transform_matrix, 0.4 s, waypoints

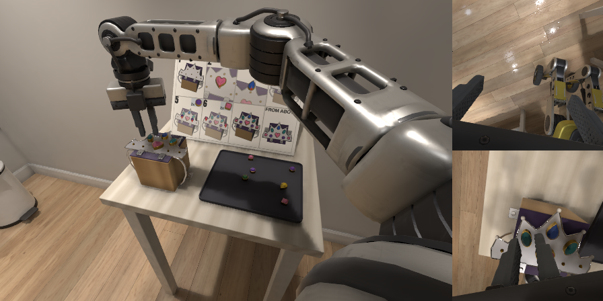R 568 -179 896, 0 0 -100, -45 -89 0, 20. L 259 362 1090, 0 0 -100, 0 -100 0, 110. Base. Head -39 39. Camera 107 -54 1187, 60 -49 -63, -63 -78 0
right matrix: 0.891 -0.455 -0.005 0.568 -0.455 -0.891 -0.001 -0.179 -0.004 0.003 -1.000 0.896; gripper: 0.020
left matrix: 1.000 -0.001 0.000 0.259 -0.001 -1.000 0.000 0.362 0.000 0.000 -1.000 1.090; gripper: 0.110
base: 0.000 0.000 0.000
head: -0.680 0.684

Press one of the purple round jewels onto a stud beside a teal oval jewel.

right matrix: 0.887 -0.463 -0.005 0.518 -0.463 -0.887 -0.001 -0.235 -0.004 0.003 -1.000 0.916; gripper: 0.029
head: -0.678 0.684
